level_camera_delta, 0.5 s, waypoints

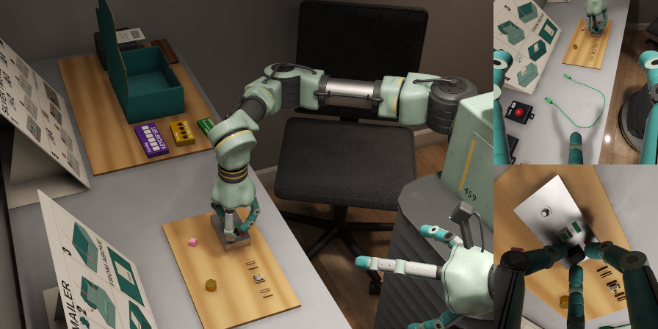R -22 986 995, 1 100 -1, 76 -2 -66, 24, tips 0 -20 147, 17 10 147, -17 10 147. L 226 696 612, -60 56 57, 55 -24 80, 142, tips 0 82 147, 71 -41 147, -71 -41 147. Base. Camera 1040, 0 63 78, 100 0 0

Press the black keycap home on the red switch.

R501484500501500501501t500500500i499500500m500500500 L500500500500500500500 B500500500
